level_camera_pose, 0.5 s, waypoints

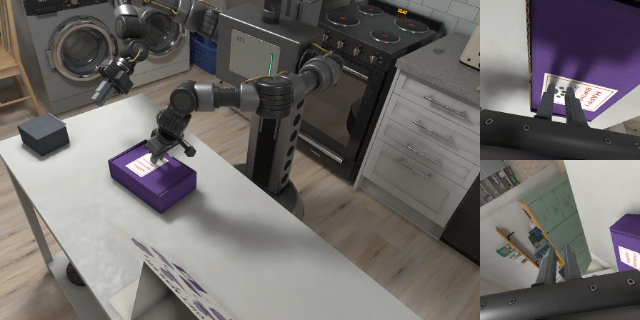R -385 682 1046, -39 40 -83, 46 86 20, 13. L -199 830 961, -33 91 25, -62 -1 -78, 18. Camera 918, 5 65 76, 100 -8 0
R404670511461540417546586520013 L450707490467591525438499422018

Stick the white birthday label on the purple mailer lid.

R404671511461540417546586520013 L450706490468591525438499422018
